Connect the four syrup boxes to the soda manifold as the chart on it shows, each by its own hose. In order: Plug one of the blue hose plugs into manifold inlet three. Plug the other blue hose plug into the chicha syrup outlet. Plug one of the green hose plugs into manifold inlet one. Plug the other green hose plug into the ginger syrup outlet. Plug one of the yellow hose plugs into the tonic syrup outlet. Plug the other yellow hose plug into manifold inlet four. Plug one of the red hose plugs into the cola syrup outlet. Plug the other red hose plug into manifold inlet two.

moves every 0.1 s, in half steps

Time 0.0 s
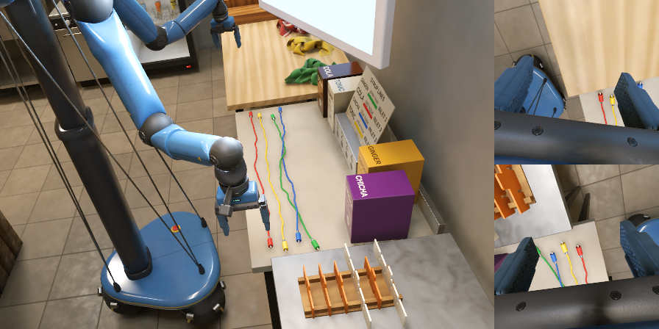C540 R480707430508599491400508502094e422666492 L459707705509599505595493469094e394665652

hold
B502498499
B506494495
B512488491
B518482487
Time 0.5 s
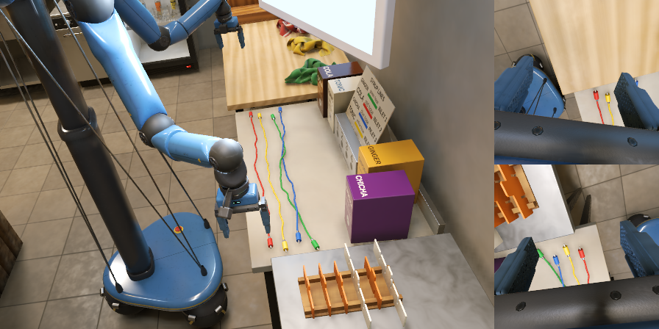C540 R480706428508599491400509503094e424666490 L463707702510599504594492467094e398665649

B524477483
B528473479
B531470477
B532468475
B533467475
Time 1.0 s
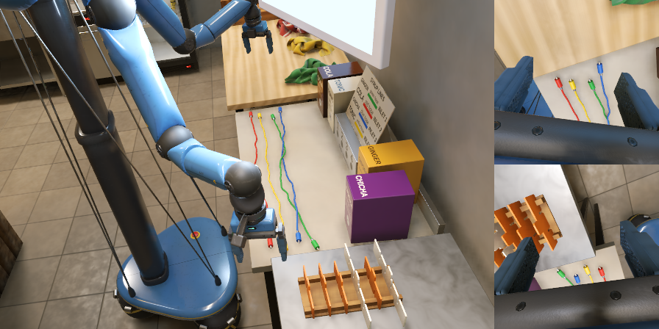C540 R489707408507599490401508511094e436666475 L493707683509599504591493460094e423665636

B533467475
B532468476
B530470477
B526474479
B522479483
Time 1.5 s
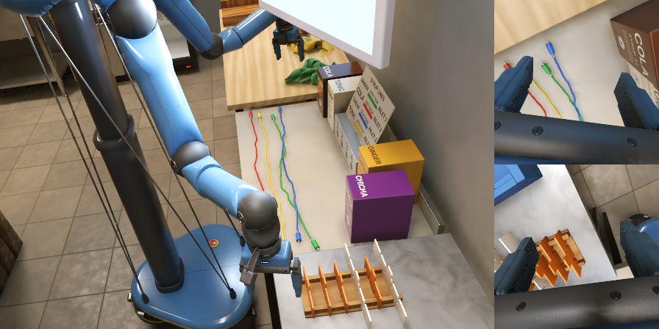C540 R496707383506599490402508520094e449666457 L527707656509600503587493451094e450665618

B517484487
B512489492
B505495496
hold
hold
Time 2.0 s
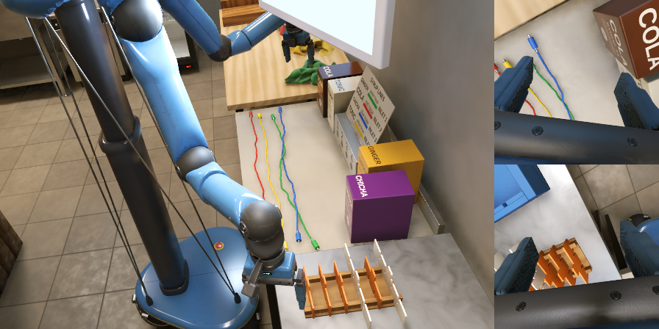C540 R496707378506599490403508522094e452666451 L533707651510599503586493449094e459665612

hold
hold
hold
R506502511500506498500 L501500496500492500500
R509502529499514494460 L495502495502480500460
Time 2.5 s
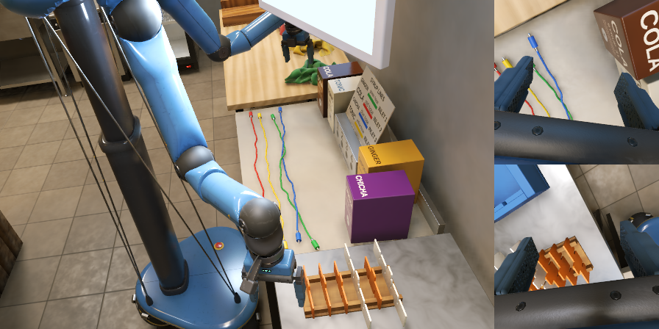C540 R497707380507599489404509526094e452667452 L533707650510599503588493453094e458665612

R511502555500528488460 L489504496504462501460
R515500573500540484460 L487504494504444499460
R519502584499550480460 L487506494506432497460
R522506588501556478460 L487508492508424497460
R521508584500558476467 L491508491507420495466
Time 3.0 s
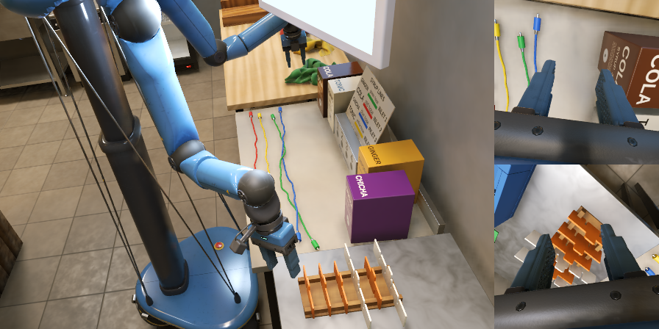C540 R502708401518597483427525563054e444673469 L530708649506599514599492511040e455667608

R520508580500558476500 L491508493509420491500
R520506576500558476500 L490508498510420488500
R517506572500560476500 L490508498510420486500
R515506571500560476500 L488508500510422484500
R515508569500560474500 L488508500511422482500
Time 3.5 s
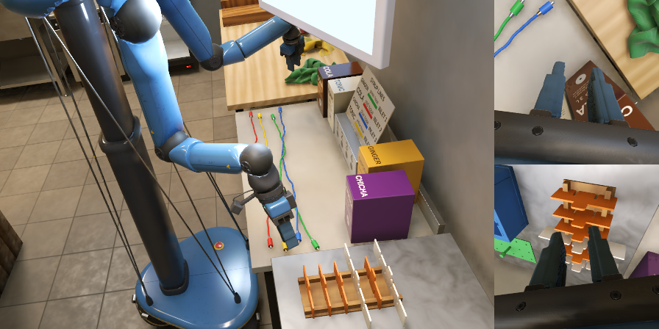C540 R507710421526591469478537590028e431675486 L527711648504596527564477574028e452669605

R514508567500560474500 L488508502513422480500
R512508567502560475500 L486510502512422476500
R512508567502562475500 L486508502512424474500
R512510567500562474500 L484508502514424472500
R510510565500562474500 L482508501513426470500
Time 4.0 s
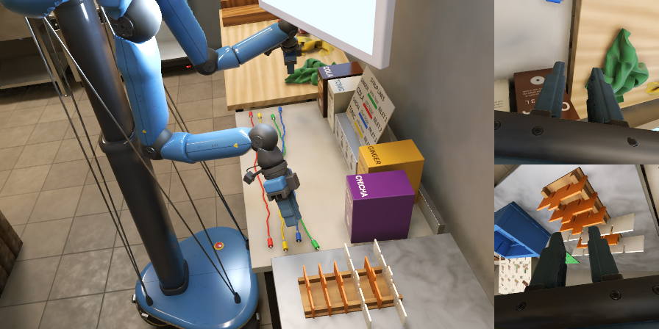C540 R510712440525584453540536585028e420675489 L523713648502591541492460591028e447671601

R508510566500562476500 L480508501513428466500
R508510568500562476500 L480508501515428463500
R509512569502562473500 L478508501514430461500
R507516572502562473500 L478510499514432459500
R507516574500562474500 L475512498514432457500
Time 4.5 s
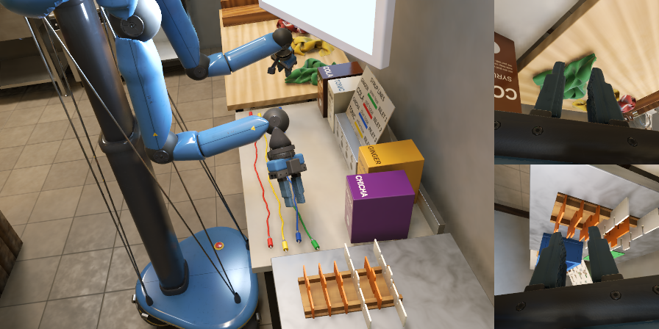C540 R513716459513579441586520546028e424675485 L517716649502584554426465558028e439674597

R507516574500562476500 L475512498513436453500
R508518576503560477500 L473514496511440454500
R507518570501552480500 L475516496510448460500
R505514558502542484500 L479514495509460466500
R502510540502528488500 L485510496506474475500
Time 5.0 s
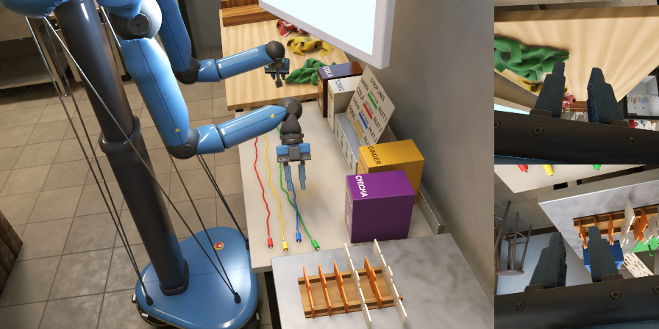C540 R515720477499578437600502501028e439675488 L511720648505577564401495513028e430675595

R502508526501516494500 L491506497504484485500
R502504512502508498500 L496502499501492494500
hold
R500500500500500500500
hold
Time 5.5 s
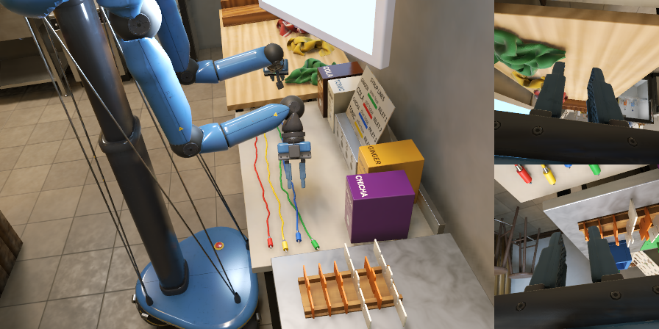C540 R515721479497578437600500496028e441675489 L510720647505576564400500508028e429675594

hold
hold
L498498500
R498498500
L498500500
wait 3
R500504500 L500502500
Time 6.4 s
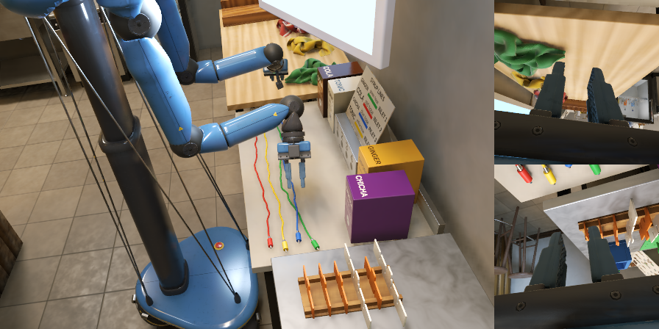C540 R515720479497578438600500496028e441675489 L510720647505576564400500508028e428675594

R500514500e498512500 L500512500e500512500
R500526500e498528500 L500524500e500528500
R500536500e498540500 L500538500e500540500
R500546500e498542500 L500546500e500542500
R500552500e500542500 L500552500e500542500
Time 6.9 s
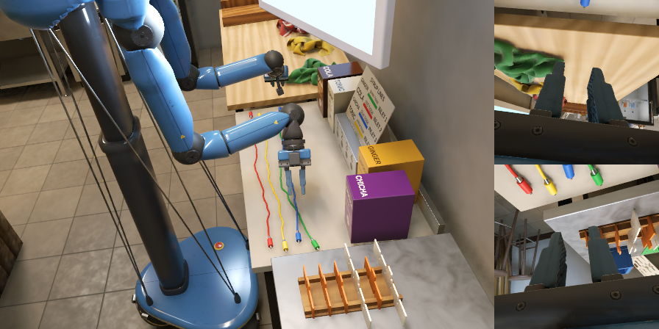C540 R515727479497578438600500496028e441682489 L510727647505576564400500508028e428683594

R500546500e500542500 L500548500e500542500
R500540500e500542500 L500542500e500542500
R500538500e498542500 L500538500e500542500
R500542500e498542500 L500540500e500542500
R500542500e498542500 L500540500e500542500
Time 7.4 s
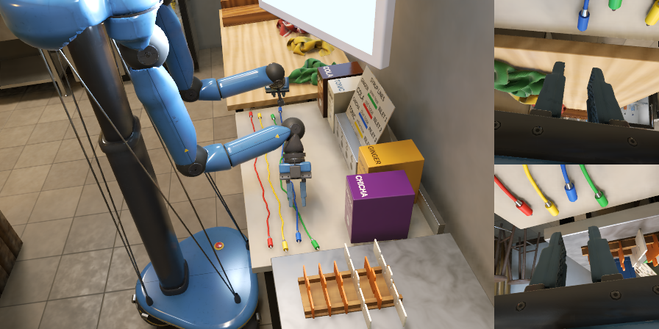C540 R515741480497578438600500496028e441694489 L510741648505576564400500508028e428694594

R500540500e500542500 L500540500e500542500
R500540500e500542500 L500540500e498542500
R500542500e500542500 L498542500e498542500
R500540500e498542500 L498540500e498542500
R500532500e498542500 L500534500e500542500
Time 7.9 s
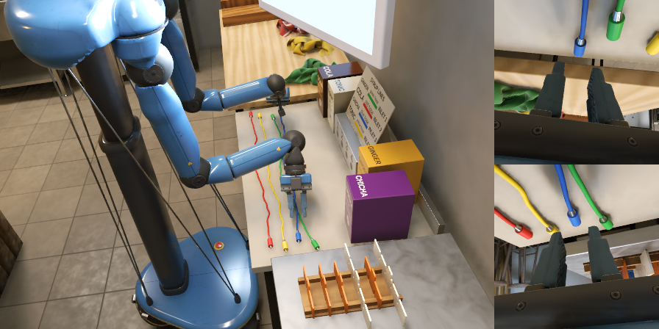C540 R515753480497578438600500496028e441706489 L510752648505576564400500508028e428706594

R500520498e498534500 L500522500e500534500
hold
hold
hold
hold
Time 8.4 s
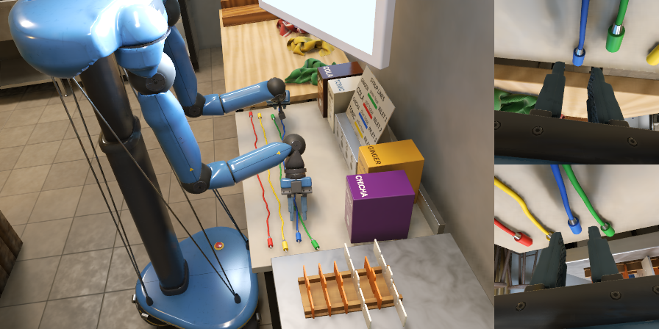C540 R515755479497578438600500496028e441710489 L510755648505576564400500508028e428710594

hold
R499506492500498500500 L501504506500498500500
R497512480 L500510512500494500500
R493522471500494500500 L499520520500490498500
R493532467500492498500 L500530524500490498500
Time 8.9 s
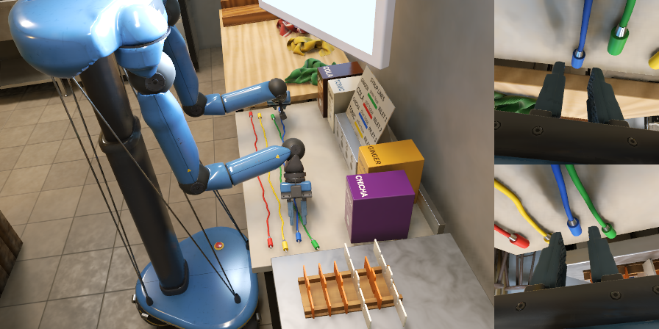C540 R514757476498578438600500497028e439710488 L510757649503576564400500505028e430710595

R495532470 L499534522
R499528478 L500530516500498500500
R500518488 L500520510
R501512494 L501512506
hold
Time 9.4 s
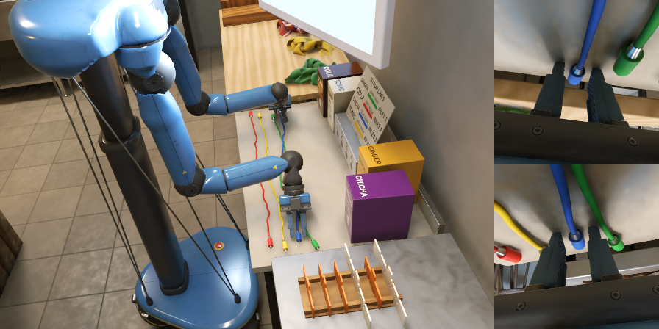C540 R513764470501578437600500500028e436710487 L510764654501576564400500501028e432710596

hold
hold
R500502498500500500472 L500502502500500500472
hold
hold
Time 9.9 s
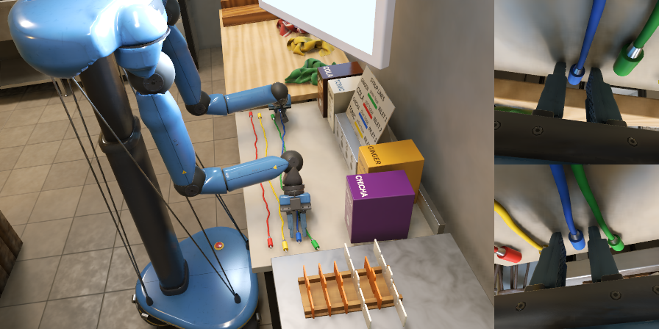C540 R513764470501578438600500500028e436710487 L509764654501577564400500501018e433710596

hold
hold
R504502499500500500500
hold
hold
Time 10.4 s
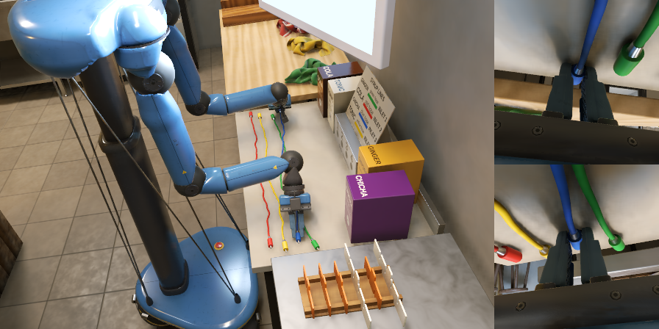C540 R513764470500578437600500500014e436710487 L510764654501576565400500501014e433710596

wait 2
R507494503 L508492497
R513484504500498500500 L519480493500504500500
R523468507500484500500 L534462483500514500500
R530458510500470500500 L544450471500528500500
R531456507500458500500 L548450460500540500500
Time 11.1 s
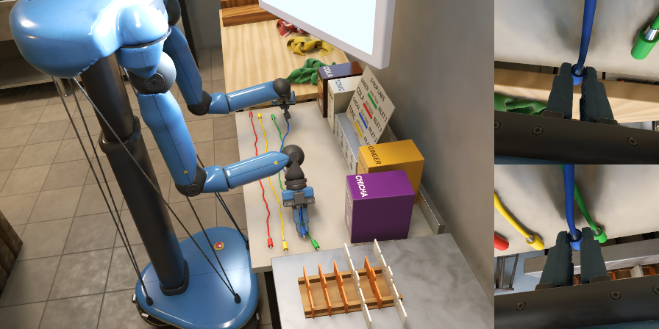C540 R518758472507578438599500512014e436710487 L517757651508576564401500512014e434710595

R533460503500452498500 L549456450500546500500
R531468501500450498500 L548462442500546500500
R528474500500448500500 L545468438500548500500
R528480498500448500500 L544476434500548500500
R526482496500450498500 L542482429500548500500
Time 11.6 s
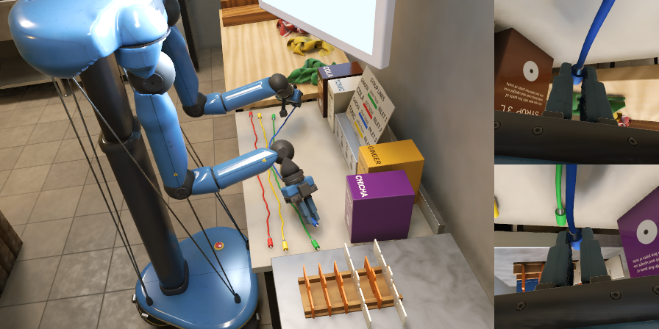C540 R526750472532578447585500552014e428710485 L528748637532576556413500550014e430710594

R523486494500450498500 L539486423498548500500
R523488494500448500500 L538488417498548500500
R523490494498448500500 L537492411500548498500
R521492493498450498500 L538494405500546498500
R521496493500450500500 L537498397500546500500
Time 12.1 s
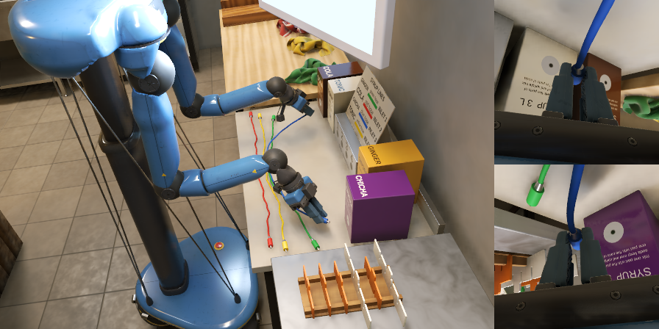C540 R533747470555578470547500588014e421710485 L540744611555576534448500585014e428710593

R521498491500450500500 L536502391500546500500
R519500491500454500500 L533506388498544500500
R517502491500458500500 L533508386498540500500
R517504491498464500500 L529512386500534500500
R515506492498470500500 L524512391500528500500
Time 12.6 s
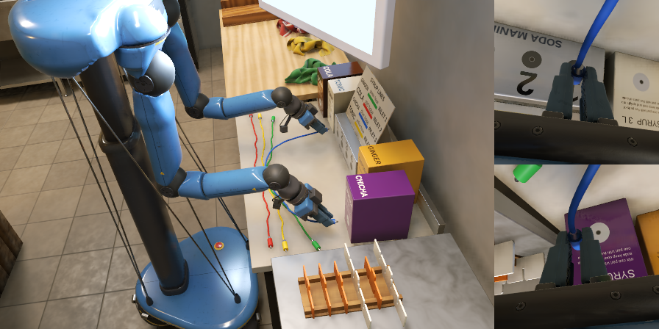C540 R538747468562578495508500600014e424710487 L549746580564576511484499599014e434710590

R511506492500480500500 L518512408498518500500
R507506495500490500500 L515510427498508500500
R506504497 L509506452
L504502473
R500500500 L500502488
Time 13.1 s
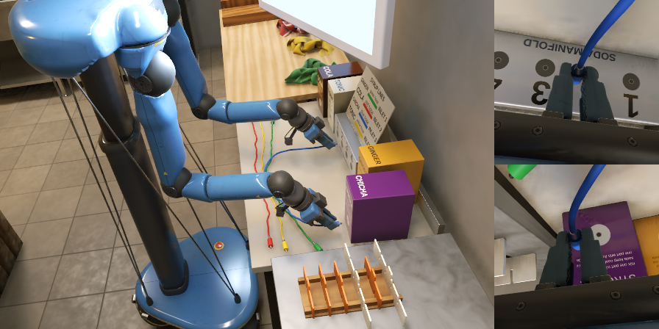C540 R540749467563578501498500600014e426710487 L552749563564577505492500600014e439708586

hold
hold
hold
R504508512 L506508485
R508518523 L511516468500498500500
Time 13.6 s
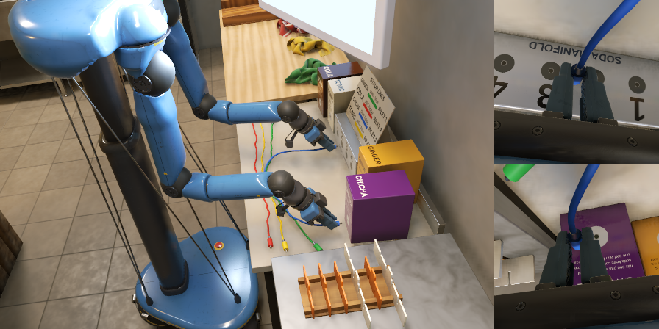C540 R540750468562578501498500600014e427710487 L553749561564577505492500600014e440708586

R511520529 L514518461
R510518527 L515516465500498500500
R511512521 L514512475
R512506512 L512506486
R511502506 L511502494
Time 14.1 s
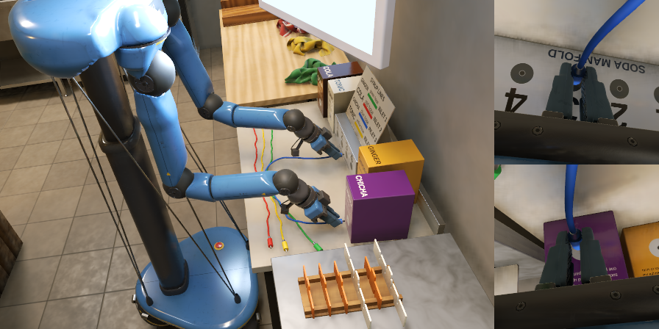C540 R544754474562578501498500600014e428710486 L557753553564576506491500600014e446706582

R510500502 L510500500
R510500500 L510498502
R510500500 L510500500
R508498499 L512500500
R508498499 L514498502
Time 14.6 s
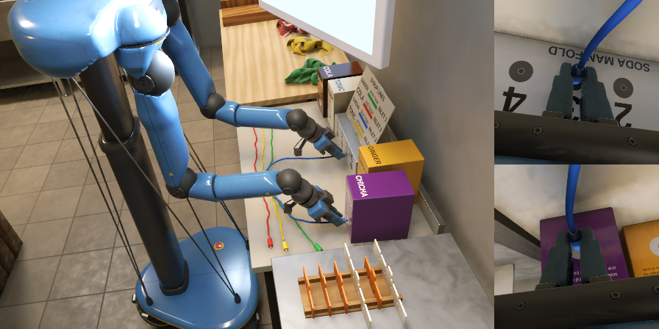C540 R546754474562578501498500600014e431710486 L559753553564577506491500600014e448705581

R510498498500500498500 L521498503500500498500
R512498498 L527498504501500496500
R514498500 L531496503
R516498500 L535494505
R518498499 L541492504499500492500
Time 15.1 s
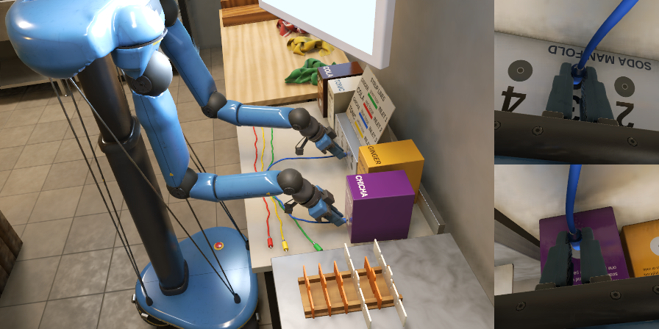C540 R547754474562578502498500600014e432710485 L561753553563578506491499600014e451704580

R520496499 L543492505
L541492504
hold
hold
R512498498 L527494502
R506500499499500496500 L514496502501498492500
